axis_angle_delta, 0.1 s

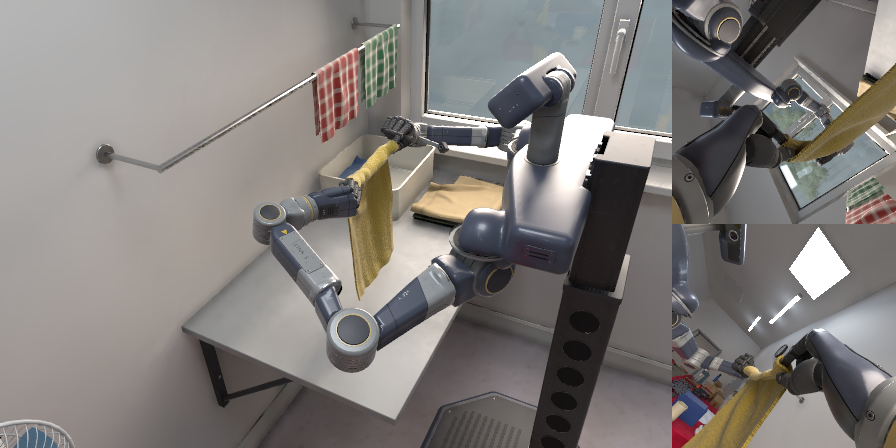R 415 -95 1188, 7 98 -20, -21 21 96, 0, tips 12 39 124, 17 53 125, 6 45 63, -10 43 56, -22 42 51. L 416 119 1188, 20 -98 3, 97 20 11, 0, tips 16 -38 126, 16 -53 126, 7 -45 63, -10 -43 56, -22 -42 51. Base. Camera -117 1044 1808, 44 -70 -56, -87 -49 -7

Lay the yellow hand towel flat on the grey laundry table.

right position: -0.2 0.1 -0.3; rotation: -0.04 -1.00 0.00 12.7; thumb: 0.4 1.2 -0.4; index: 0.1 -1.0 -0.4; middle: 0.0 0.0 0.0; ring: 0.0 0.0 0.0; little: 0.1 -0.1 0.1
left position: -0.2 0.0 -0.2; rotation: -0.01 -1.00 0.00 13.0; thumb: 0.0 -1.7 -0.5; index: 0.2 1.4 -0.5; middle: 0.0 0.0 0.1; ring: 0.0 0.0 0.0; little: 0.0 0.0 0.0
base: 0.0 0.0 0.0
